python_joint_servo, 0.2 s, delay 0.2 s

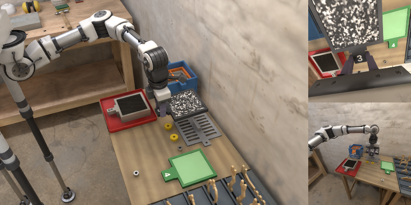R joints -25 100 89 93 -98 -91 -80, 747 -203 161, 3 2 -100, 20 -98 -1, 35. Torso joints 687. Base. Camera 653 -978 865, 7 76 -65, 99 -14 -6
arm.servo_j([-0.430, 1.751, 1.548, 1.624, -1.718, -1.591, -1.396])
arm.gripper.move(0.035)
torso.move(0.687)
base.move(0.000, 0.000, 0.000)

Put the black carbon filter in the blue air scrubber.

arm.servo_j([-0.639, 1.791, 1.476, 1.695, -1.750, -1.650, -1.270])
arm.gripper.move(0.024)
